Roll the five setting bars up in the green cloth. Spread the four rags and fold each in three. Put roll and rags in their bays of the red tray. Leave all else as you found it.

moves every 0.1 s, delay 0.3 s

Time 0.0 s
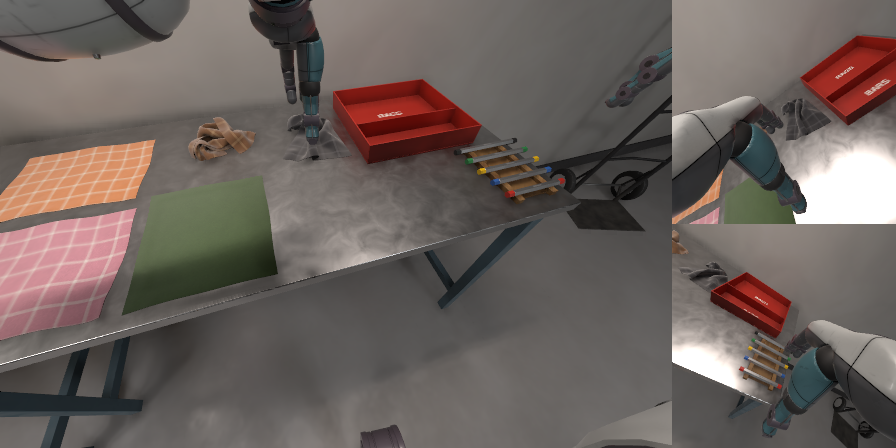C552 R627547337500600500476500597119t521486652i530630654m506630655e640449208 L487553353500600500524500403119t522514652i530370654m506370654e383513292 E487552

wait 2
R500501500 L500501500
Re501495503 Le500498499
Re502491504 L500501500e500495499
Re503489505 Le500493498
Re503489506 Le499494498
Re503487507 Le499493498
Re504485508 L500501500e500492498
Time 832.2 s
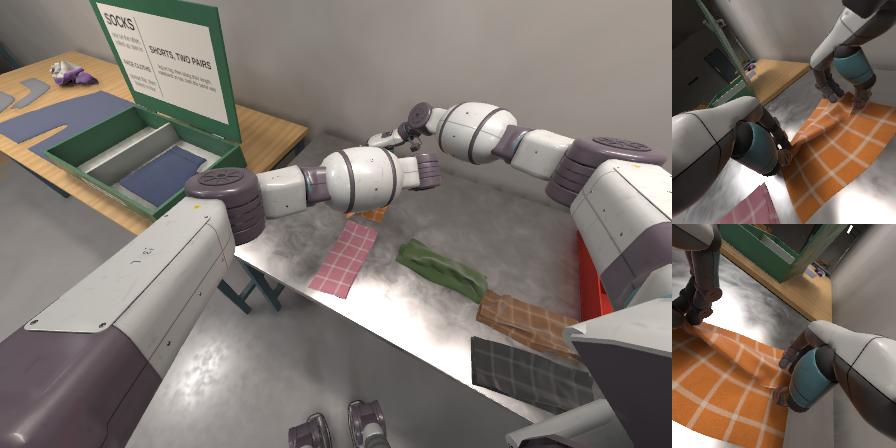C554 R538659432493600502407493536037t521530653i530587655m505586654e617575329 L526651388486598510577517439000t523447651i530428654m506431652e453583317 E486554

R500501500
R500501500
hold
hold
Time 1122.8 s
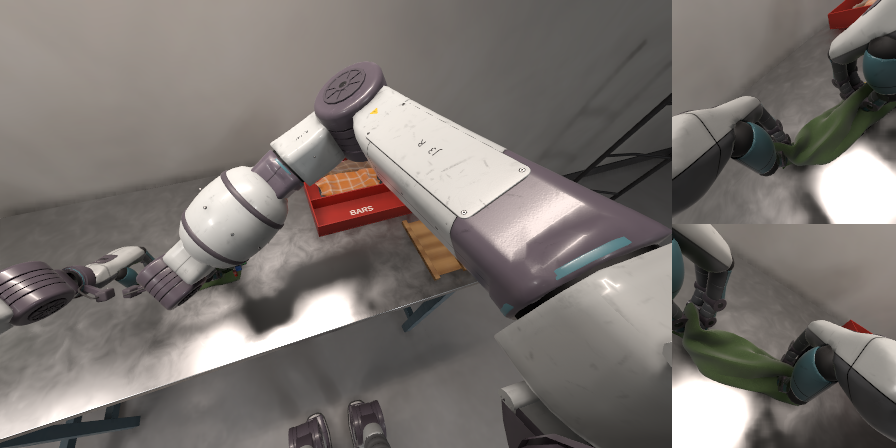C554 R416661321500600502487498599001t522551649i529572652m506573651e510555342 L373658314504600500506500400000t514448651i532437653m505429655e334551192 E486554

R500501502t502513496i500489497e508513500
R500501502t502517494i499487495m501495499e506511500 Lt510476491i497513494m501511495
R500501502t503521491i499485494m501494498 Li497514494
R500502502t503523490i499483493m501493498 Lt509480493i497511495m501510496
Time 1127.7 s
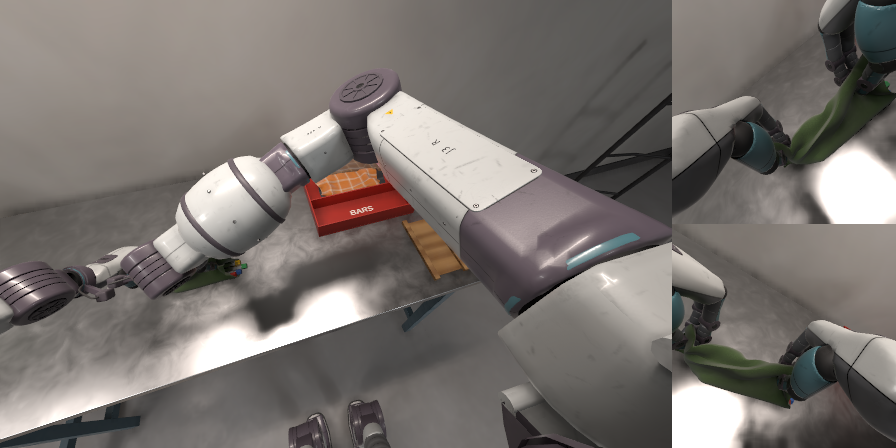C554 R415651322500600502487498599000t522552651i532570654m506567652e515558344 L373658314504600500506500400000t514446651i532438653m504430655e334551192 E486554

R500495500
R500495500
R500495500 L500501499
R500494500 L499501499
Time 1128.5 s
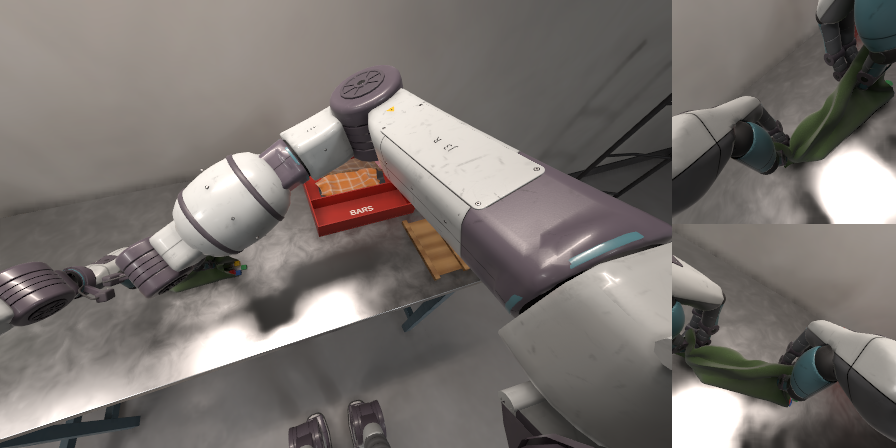C554 R415649322500600502487498599000t522552651i532570654m506567652e516557344 L373659313504600500506500400000t514446651i532438653m504430655e334551192 E486554

R501492501 L499502500
R500492500 L499502499
R500493500t503525489 L498502499
R500492499
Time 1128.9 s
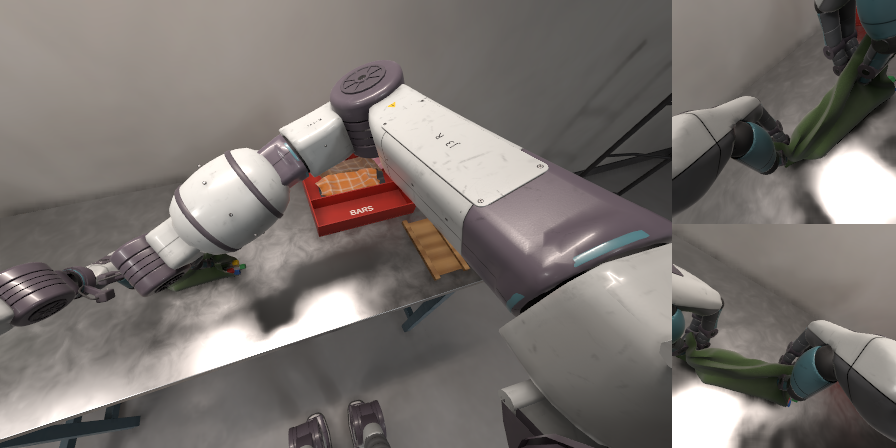C554 R415646322500600502487498599000t522552651i532570654m506567652e516555344 L373659313504600500506500400000t514446651i532438654m504430655e334551192 E486554

R501492500 L498502499
R501492500 L498502499
R501493500 L498502499
R501493500 L498502499
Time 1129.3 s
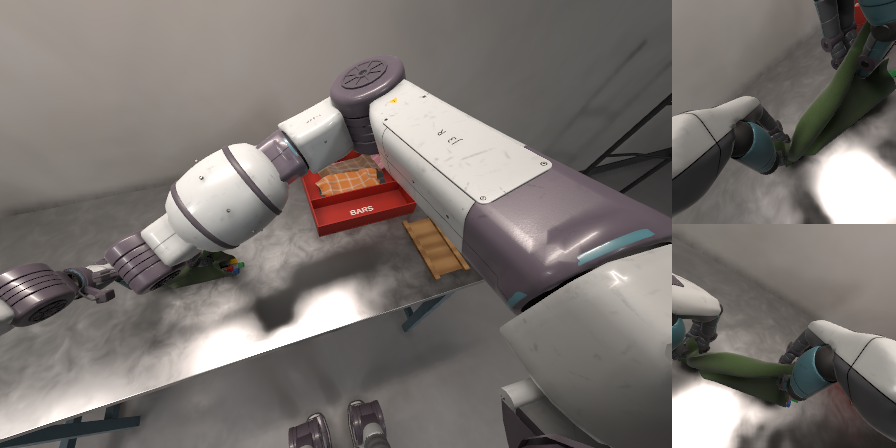C554 R415644322500600502487498599000t522553651i532571654m506567652e516553345 L373659313504600500506500400000t514446651i532438654m504430655e334551192 E486554

R501493500i497479491 L497503499
R501494500
R502494500
R502495501
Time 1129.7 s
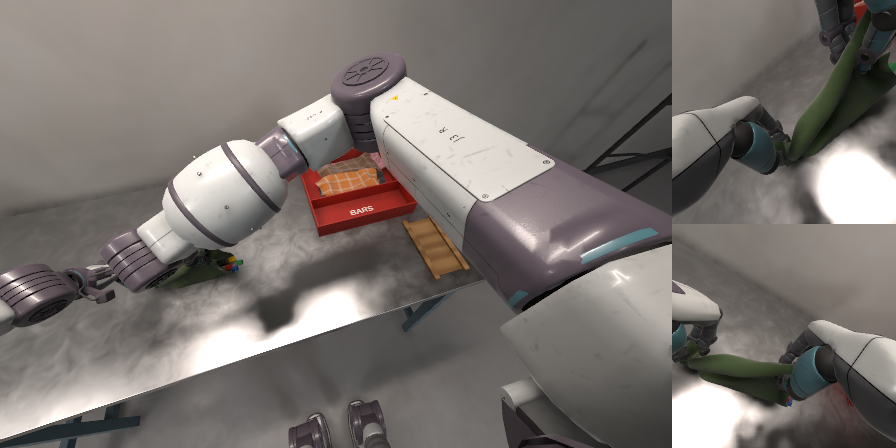C554 R415642322500600502487498599000t522553651i532571654m506567652e516552345 L373660313504600500506500400000t514446651i532438654m504430655e334551192 E486554

R502495501
R501496501
hold
hold
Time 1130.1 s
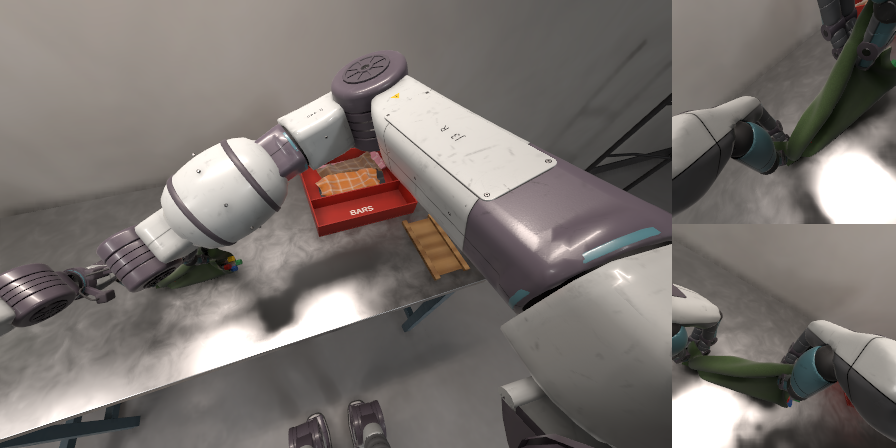C554 R415641322500600502486498599000t521553651i528571654m506566652e516552345 L373660313505600500506500400000t515446651i532437654m504430655e334551193 E486554

hold
hold
hold
hold
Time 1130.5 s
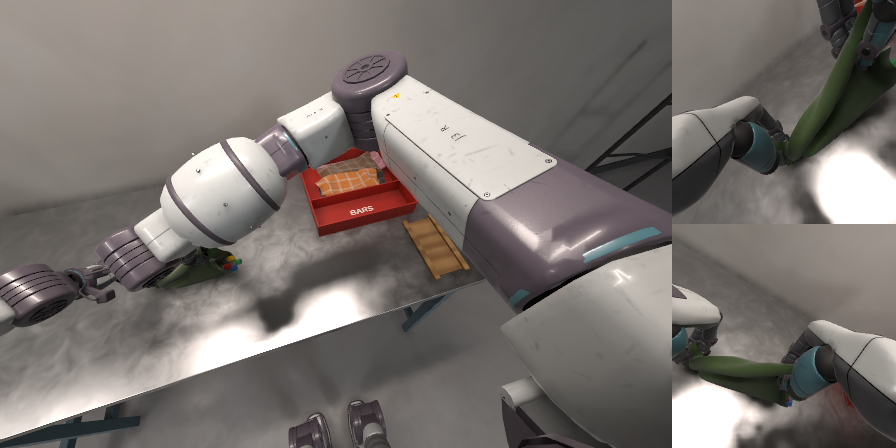C554 R415640322500600501486499599000t521553651i528571654m506566652e516552345 L373660313505600500506500400000t515446651i532437654m504430655e334551193 E486554

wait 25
R500497501
R499497500 L498503499
R497497499e497496499 L499503499
R496498499 L499502499
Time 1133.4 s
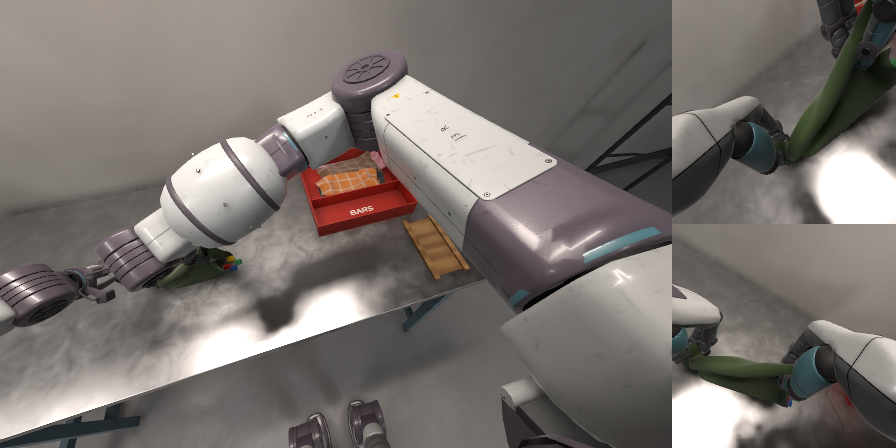C554 R415640322500600501486499599000t521553651i528571654m506566652e516552345 L373660313505600500506500400000t515446651i532437654m504430655e334551193 E486554

R495498499e498503499 L499501499
R496498499m501494498e500511499 L500501499
R496497499e502514499
R497496499e502512499
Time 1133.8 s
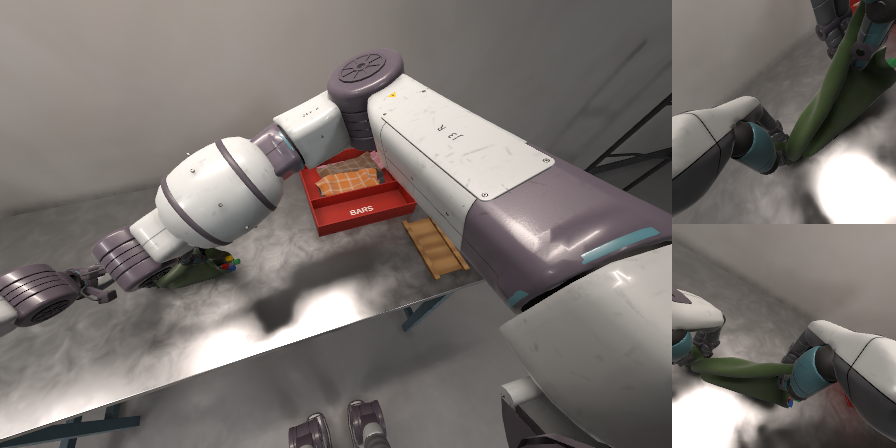C554 R413640322500600502487498599000t521553651i528571654m506566652e514551344 L373660313504600500506500400000t515446651i532437654m504430655e334551193 E486554

R497496499i501478491e501507499
R497494499
R497493499m500494497
R498493499
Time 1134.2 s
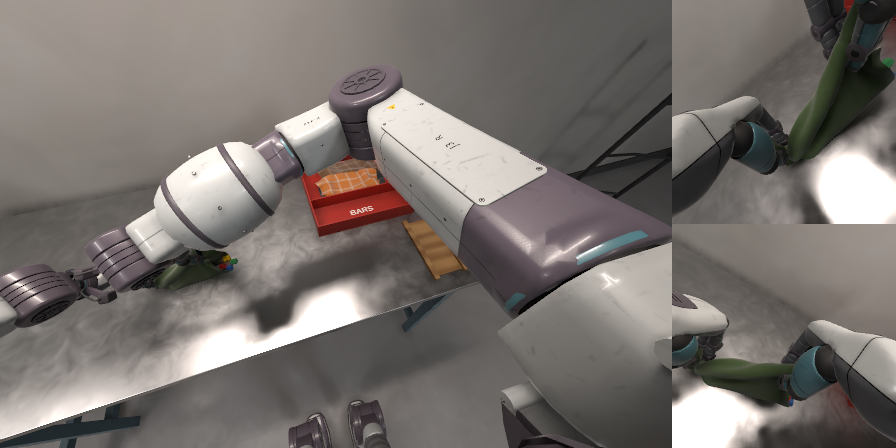C554 R411639321500600501487499599000t521553651i528571654m506566652e515556344 L373660313504600500506500400000t515446651i532437654m504430655e334551193 E486554

R498493499
R498492499
R497493499e499501500
R496493500e501507500
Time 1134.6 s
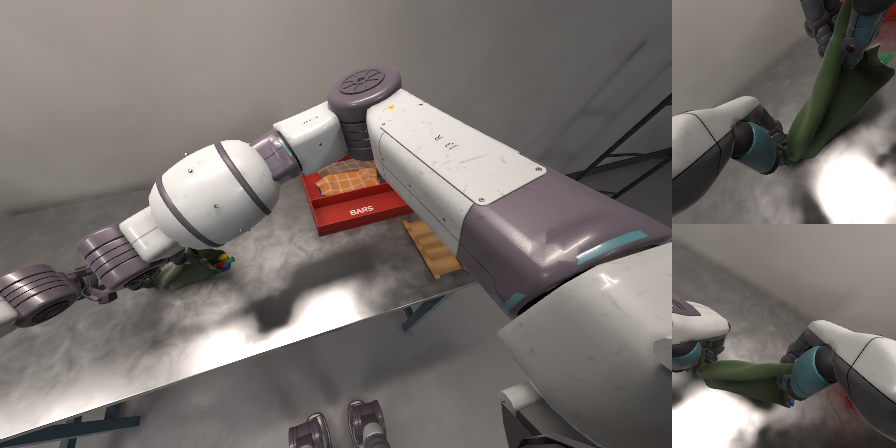C554 R410637321500600502487499599000t522553651i530571655m506566652e514556344 L373660313504600500506500400000t515446651i532437654m504430655e334551193 E486554

R496493499e502511499
R497492499e502511499
R497493499e502510498
R497494499e502511498
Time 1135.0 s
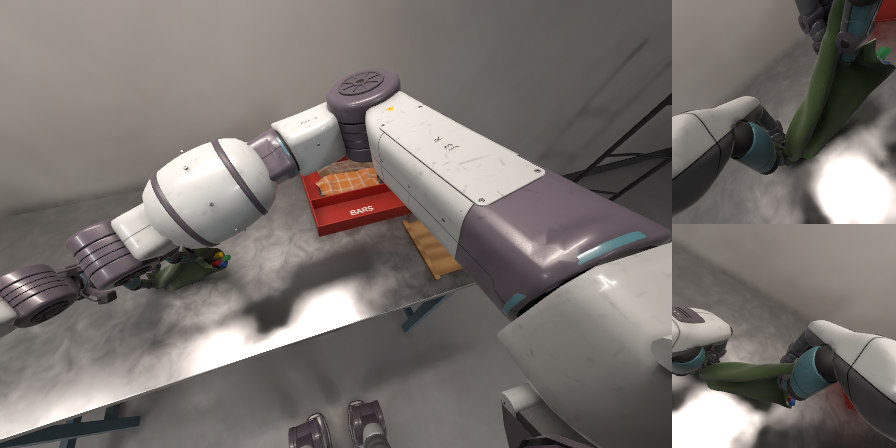C554 R409635320500600502487499599000t522553651i530571655m506566652e514557343 L373660313504600500506500400000t515446651i532437654m504430655e334551193 E486554

R497493499e501510498
R498495499e501511499
R498495500e501507499
R498495500
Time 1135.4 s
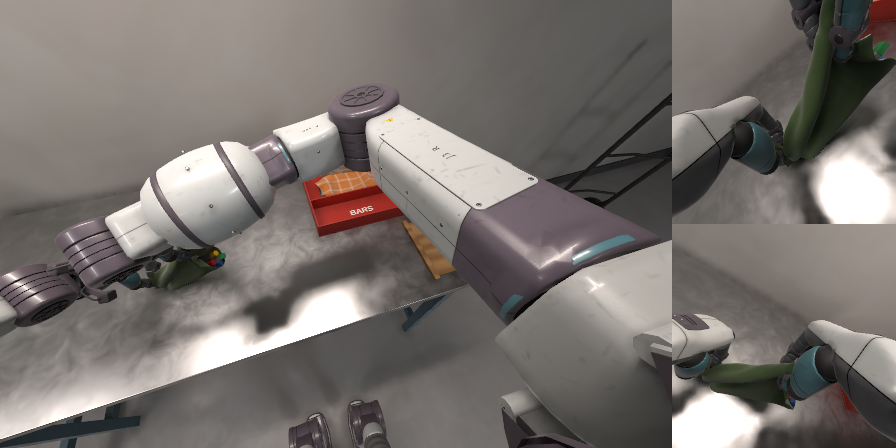C554 R407633320500600502486499599000t522553651i530571655m506566652e514562343 L373660313504600500506500400000t515446651i532437654m504430655e334551193 E486554

hold
hold
hold
hold
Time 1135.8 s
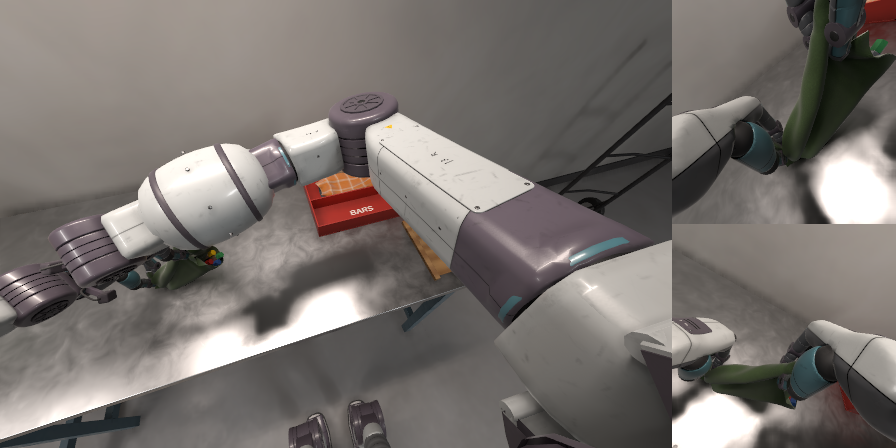C554 R406632320500600501486499599000t522553651i530571655m506566652e514564342 L373660313504600500506500400000t515446651i532437654m504430655e334551193 E486554

hold
R501497500 L500500500
R502496500 L500498500
R502495501 L500496500
R503495501 L500495500
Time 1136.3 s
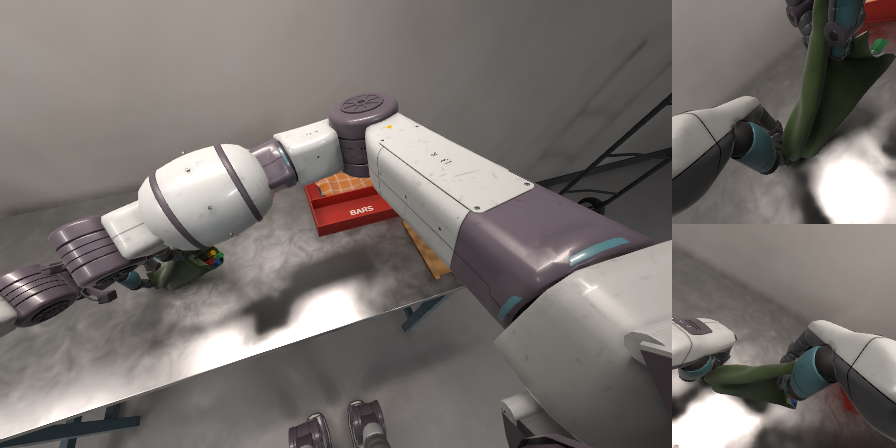C554 R406632320500600501486499599000t522553651i530571655m506566652e514564342 L373660313504600500506500400000t515446651i532437654m504430655e334551193 E486554

R503494500 L500494500
R504494500 L500493500
R504493501 L501492499
R504493501 L501491499
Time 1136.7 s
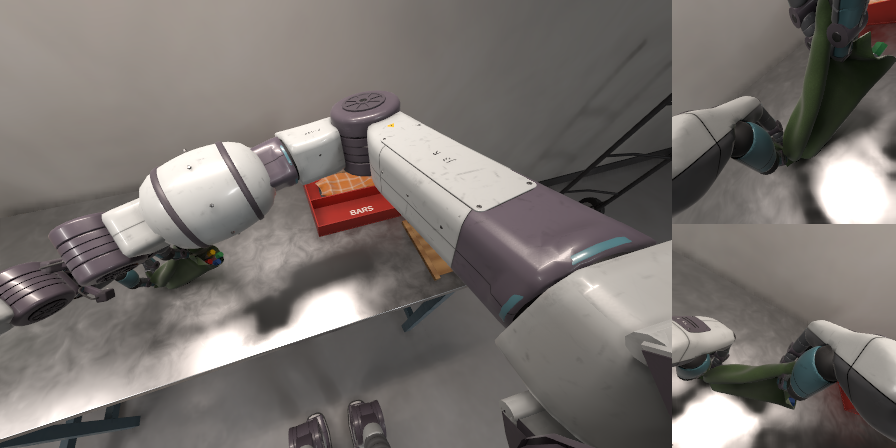C554 R407631320500600502486499599000t522553651i530571655m506566652e514564342 L373658313504600500506500400000t515446651i532437654m504430655e334551192 E486554

R504493501 L501490500
R504493501 L500490501
R504493501 L500489501
R504492501 L500488500
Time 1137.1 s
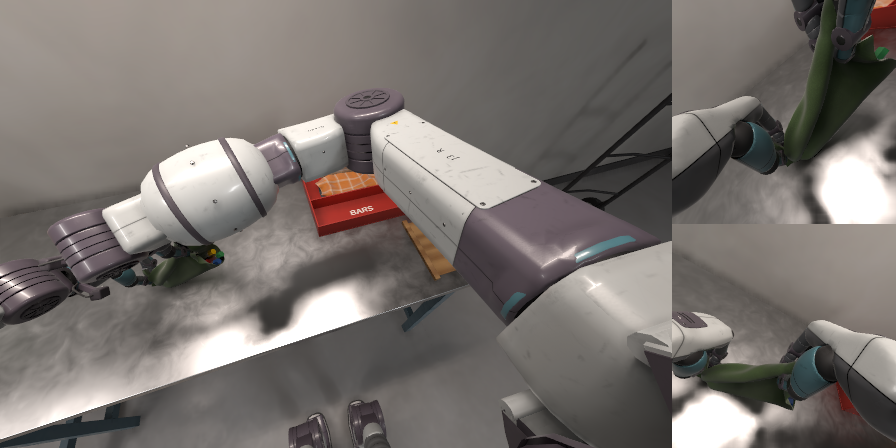C554 R409629320500600502486498599000t522553651i530571655m506566652e516563343 L373655313504600500506500400000t515446651i532437654m504430655e334550191 E486554

R505492501 L501488500
R505492501 L501488500
R505493501 L500488500
R504493501 L500488500
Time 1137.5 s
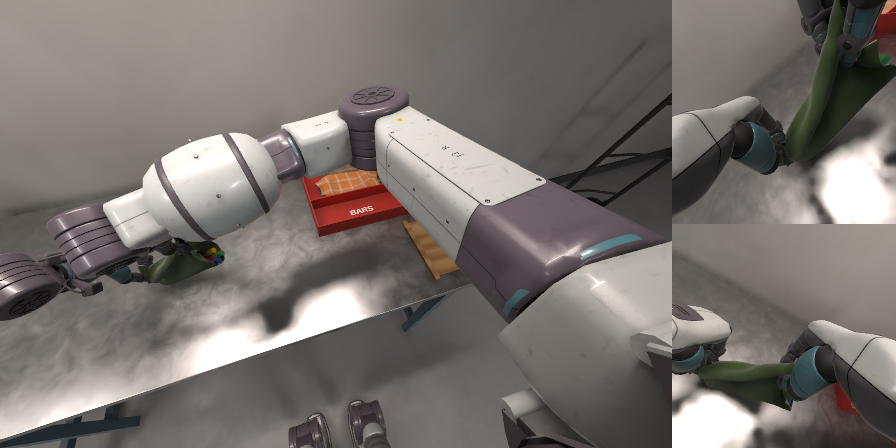C554 R410627321500600501486499599000t522553651i530571655m506566652e517562344 L373651314504600500506500400000t515446651i532437654m504430655e335548190 E486554

R504493501e502493502 L501488501
R504493501 L501488501
R504493501 L501488500
R503494501 L500489500
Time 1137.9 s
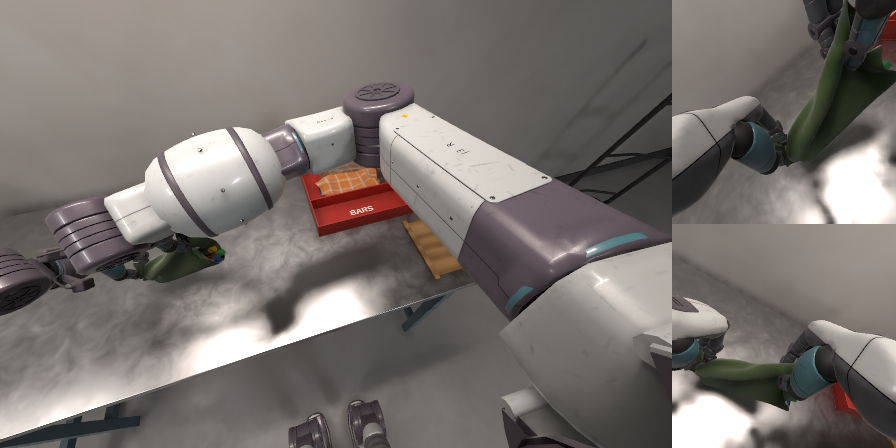C554 R412624321500600501486499599000t522553651i530571654m506566652e519561344 L374645314504600500506500400000t515446651i532437654m504430655e335547188 E486554

R503494501 L500489500
R503494500 L500490500
R502495500 L501491500
R502495500 L501492500
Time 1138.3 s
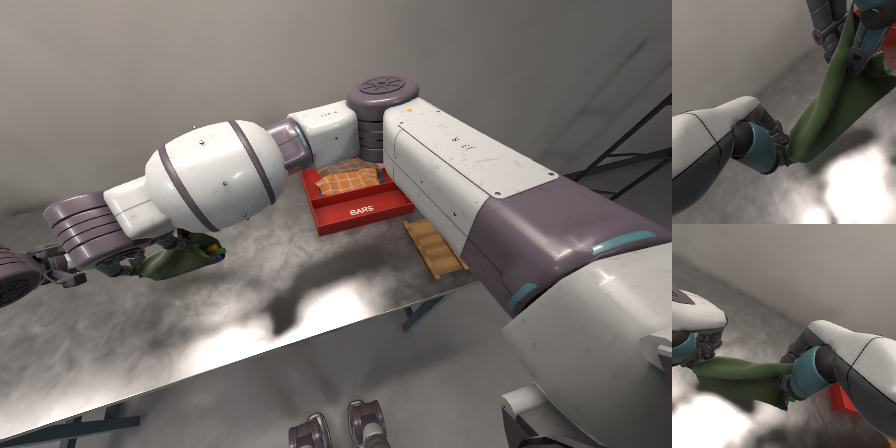C554 R413621322500600501486499599000t522553651i530570654m506566652e520559345 L374640314504600500506500400000t515446651i532437654m504430655e335545187 E486554

R502496500 L501493500
R502496500 L500494500
R502497500 L500495500
R501497500 L500496500
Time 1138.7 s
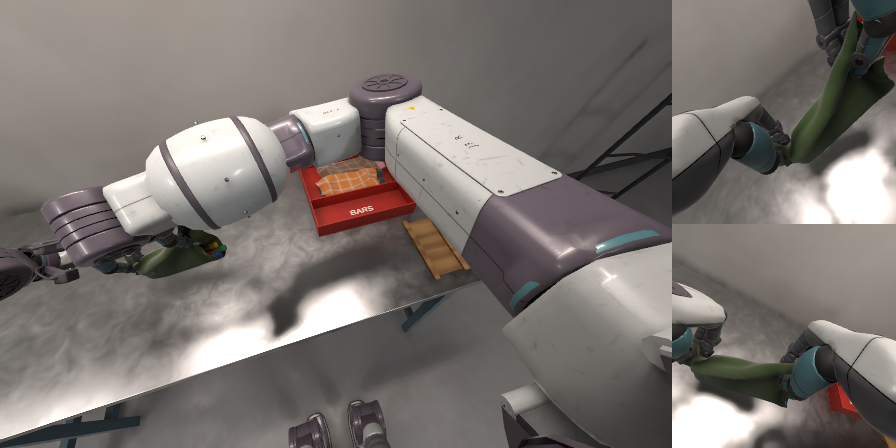C554 R414620322500600501486499599000t522553651i530570654m506566652e521558346 L374637314504600500506500400000t515446651i532437654m504430655e335544186 E486554

hold
hold
hold
hold
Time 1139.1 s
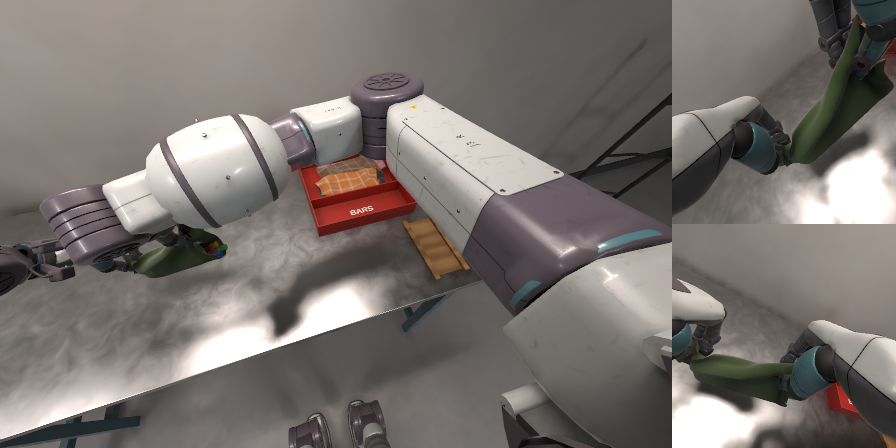C554 R415619322500600501486499599000t522553651i530570654m506566652e522558346 L374635314504600500506500400000t515446651i532437654m504430655e335544186 E486554

hold
L500499500
hold
L500499500
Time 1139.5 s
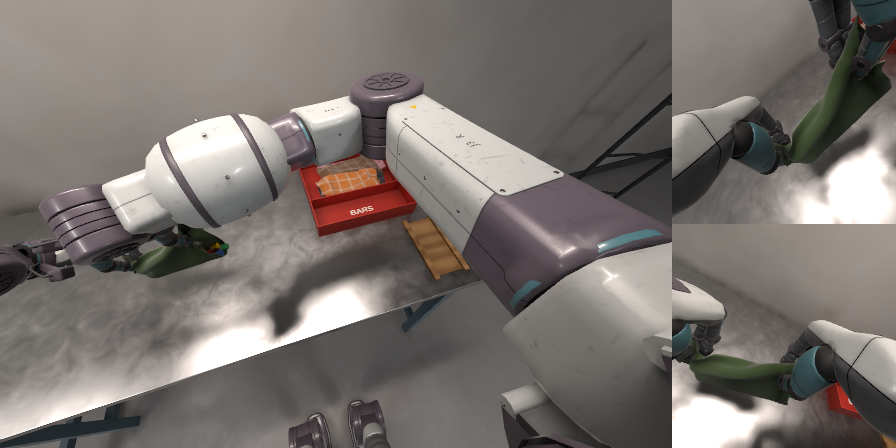C554 R415619322500600501486499599000t522553651i530570654m506566652e522558346 L374635314504600500506500400000t515446651i532437654m504430655e335544185 E486554

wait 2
R503499502 L502499501
R506499503 L505499502
R509499504 L508499504
R510498505 L510500505
